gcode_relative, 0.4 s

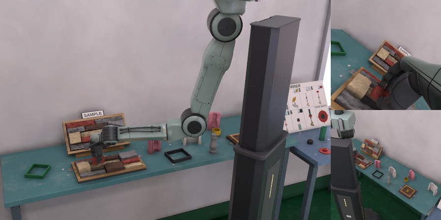R 586 190 894, 23 -13 -97, 84 -48 26, 22, tips 19 29 149, 31 70 150, 8 70 150, -13 51 68. Base. Camera -587 1273 1802, 54 -74 -39, -80 -59 2

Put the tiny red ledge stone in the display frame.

G91 G1 X0.8 Y0.2 Z-9.6 A0.0 B0.0 C-0.5 S7.6
